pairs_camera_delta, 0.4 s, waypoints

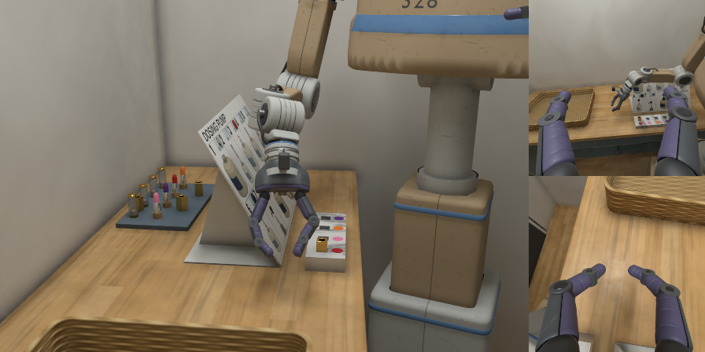R 30 117 902, 0 94 -33, -100 1 3, 31, tips 0 -24 146, 0 24 147. L 369 -228 779, -97 10 21, 18 -27 95, 126, tips 0 75 146, 0 -74 147. Base. Camera 1354, -1 -95 -30

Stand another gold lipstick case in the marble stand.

R: position x=-37 y=-152 z=+37 rotation rx=-24.8 ry=+0.1 rz=+0.7 thumb thumb_x=+0 thumb_y=+0 thumb_z=+0 index index_x=+0 index_y=+1 index_z=+0 | L: position x=+0 y=+0 z=+1 rotation rx=-0.1 ry=+0.0 rz=+0.0 | base forward=+0 left=+0 turn_left=+0.0
